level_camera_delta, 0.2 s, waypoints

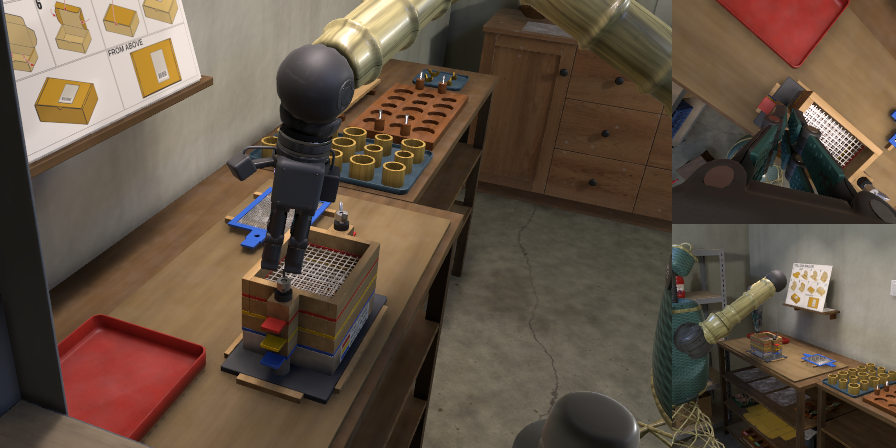R -38 470 772, -13 99 2, -2 -2 100, 6. Base. Camera 675, 3 48 88, 100 -6 0

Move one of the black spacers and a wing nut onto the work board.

R501518495500497488540 B500500500
